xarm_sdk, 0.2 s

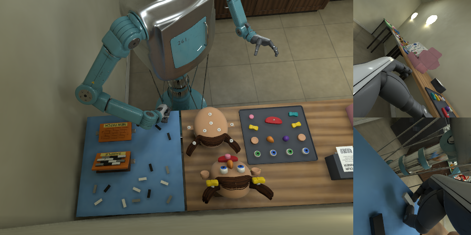R 217 -239 -2, 29 24 -93, -63 78 0, 2, tips 17 34 106, 18 60 107, 6 43 74. L 302 411 79, 77 -63 0, -63 -77 2, 96, tips 15 12 123, 21 -106 124, 4 -106 125. Base. Camera 648 -445 1114, -33 20 -92, 63 77 -6
right.set_servo_cartesian([217.0, -238.6, -1.9, -180.0, 21.9, -140.8])
right.set_gripper_position(19)
right.move_thumb(17.3, 34.4, 106.2)
right.move_index(18.2, 59.7, 107.2)
right.move_middle(6.3, 43.4, 74.3)
left.set_servo_cartesian([301.6, 410.5, 78.6, 101.5, -88.8, 39.2])
left.set_gripper_position(850)
left.move_thumb(15.1, 11.9, 123.1)
left.move_index(21.2, -105.6, 124.3)
left.move_middle(4.1, -106.1, 125.3)
base.move(0.0, 0.0, 0.0)

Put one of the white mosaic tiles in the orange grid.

right.set_servo_cartesian([217.3, -239.3, -3.5, -179.9, 21.9, -140.8])
right.set_gripper_position(0)
right.move_thumb(18.3, 38.4, 103.2)
right.move_index(19.2, 53.6, 104.2)
right.move_middle(6.3, 43.4, 71.5)
left.set_servo_cartesian([301.7, 410.4, 78.7, 102.4, -88.9, 38.3])
base.move(-0.1, -0.1, 0.0)
